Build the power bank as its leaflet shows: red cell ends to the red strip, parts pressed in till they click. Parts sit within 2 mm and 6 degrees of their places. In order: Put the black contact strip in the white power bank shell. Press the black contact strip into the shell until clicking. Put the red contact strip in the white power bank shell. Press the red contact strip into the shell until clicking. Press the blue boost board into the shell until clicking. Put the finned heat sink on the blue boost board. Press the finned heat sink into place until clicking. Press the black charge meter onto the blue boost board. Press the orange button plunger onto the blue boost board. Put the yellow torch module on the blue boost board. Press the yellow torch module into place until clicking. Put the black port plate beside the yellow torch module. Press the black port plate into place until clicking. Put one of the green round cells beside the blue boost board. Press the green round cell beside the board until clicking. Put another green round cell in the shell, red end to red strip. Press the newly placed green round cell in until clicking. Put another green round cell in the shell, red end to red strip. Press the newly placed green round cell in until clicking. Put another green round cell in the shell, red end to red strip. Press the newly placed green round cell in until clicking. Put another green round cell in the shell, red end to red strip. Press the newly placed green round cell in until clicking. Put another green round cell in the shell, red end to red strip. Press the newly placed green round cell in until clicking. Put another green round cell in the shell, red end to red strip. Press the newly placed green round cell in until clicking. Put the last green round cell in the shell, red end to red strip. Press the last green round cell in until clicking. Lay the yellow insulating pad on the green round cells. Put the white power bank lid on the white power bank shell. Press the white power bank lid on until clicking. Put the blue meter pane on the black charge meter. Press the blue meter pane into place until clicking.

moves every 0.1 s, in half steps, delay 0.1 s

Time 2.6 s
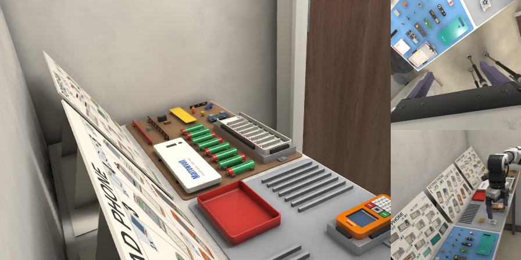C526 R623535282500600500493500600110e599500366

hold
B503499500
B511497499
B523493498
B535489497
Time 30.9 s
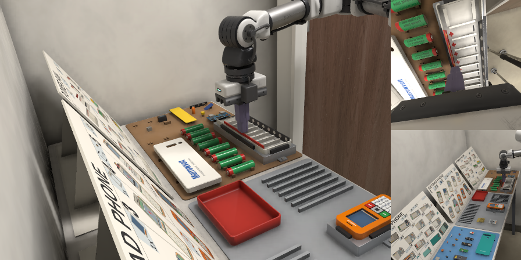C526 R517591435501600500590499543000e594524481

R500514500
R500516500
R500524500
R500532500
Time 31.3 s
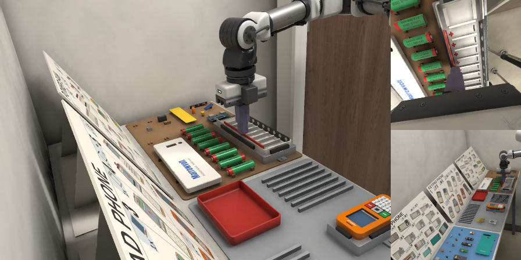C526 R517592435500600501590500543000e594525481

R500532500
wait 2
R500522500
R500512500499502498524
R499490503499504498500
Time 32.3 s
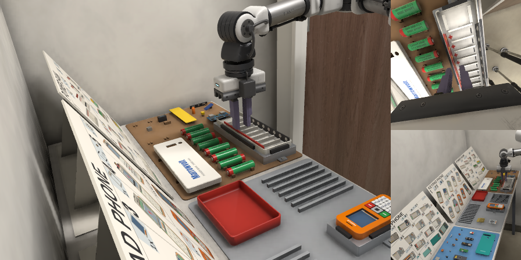C526 R516588438500600500594500534024e595523481

R465498602502600499500
R462500613502610499500
R461500614503610501500
R460502612501610502500
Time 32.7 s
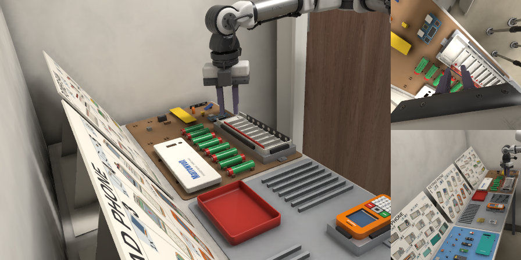C526 R510587457501600500596499471024e596522481

R463502606501604502500
R469510586501584502500
R478520562503560501500
R487524533503532501500
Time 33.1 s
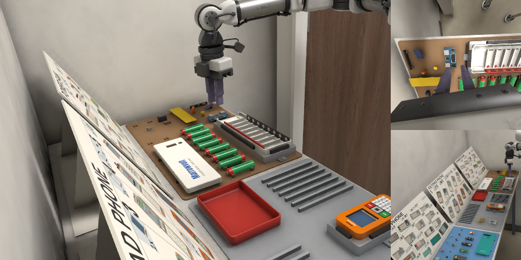C526 R503588478501600500555500416024e593522480

R494520513
R499512503500502500500
hold
hold
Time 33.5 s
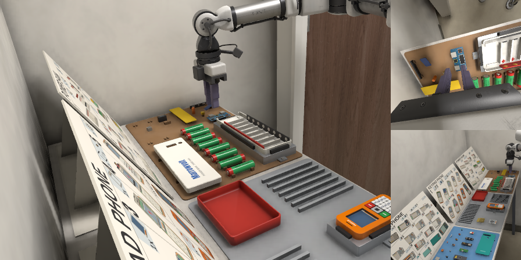C526 R501592482500600500542500409024e591524480

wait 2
R507502503
R516508507
R523524507
R523538507501498502500
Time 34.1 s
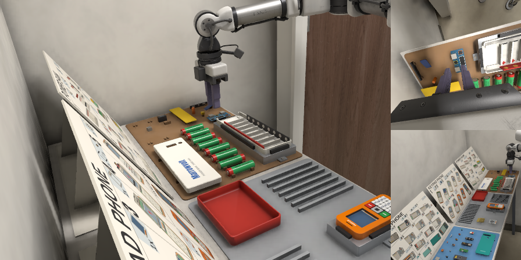C526 R503592483501600500542500409024e592524480

R515538505e515526502
R507526503
R500514500
hold
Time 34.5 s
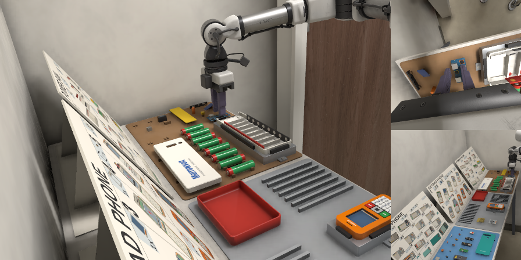C526 R506599484500600501543501410024e596528481

hold
R500500500500500500476
hold
hold
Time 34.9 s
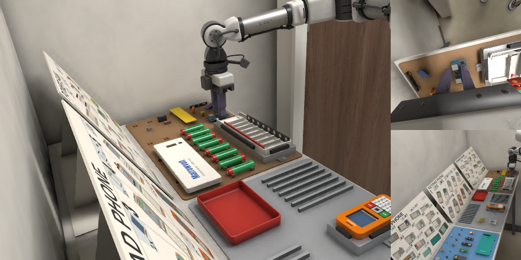C526 R506599484500600501543501409024e595529481

hold
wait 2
R500498500
R500492500
R499484498
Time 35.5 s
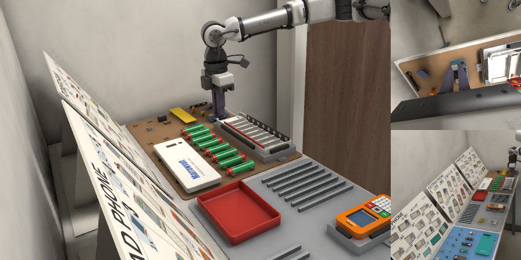C526 R506599484500600501542501409012e596529481

R503466493
R509450483
R520446463
R529456439
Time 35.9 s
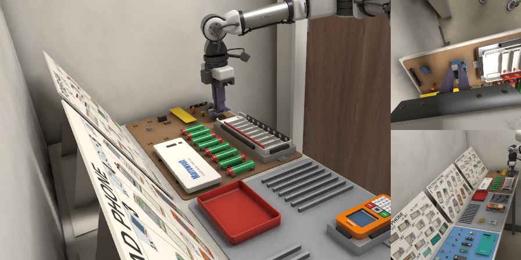C526 R507593482500600501543501409012e597525481

R534474428
R534490431
R524502451
R513508471
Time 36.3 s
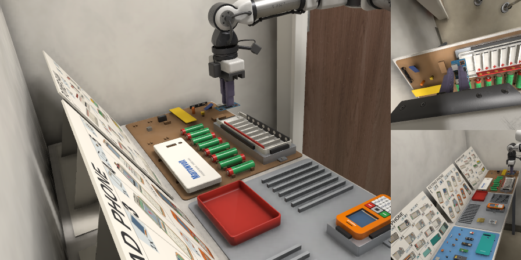C526 R513587470500600501542501409012e602521481

R504510491
R501510497
R500506500
hold
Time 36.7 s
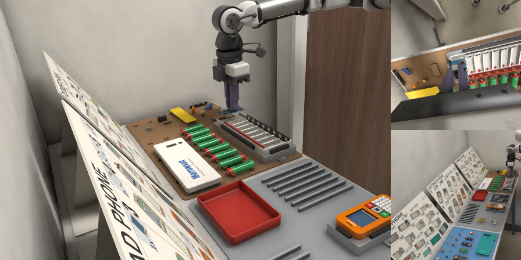C526 R514589466500600501542501409012e603521481

hold
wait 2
R500504500499500498500
R498510501
R498522501497500499500
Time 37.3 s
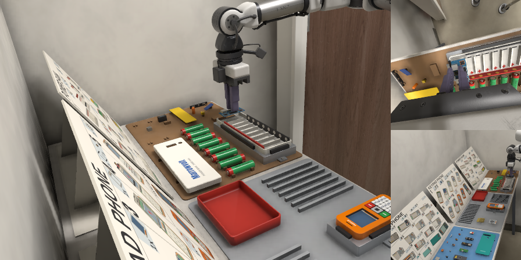C526 R514590466500600501542500409012e603522481

R500528500
R502524499
R500518500
R500516500
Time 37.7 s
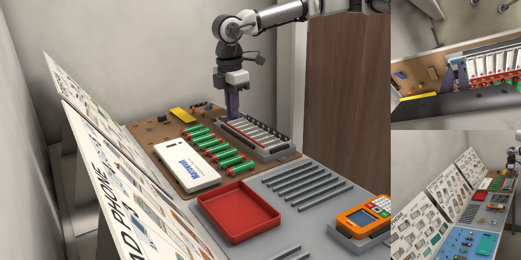C526 R514594466500600499542499409012e602524481

R500518500
R500524500
R500532500
R500532500
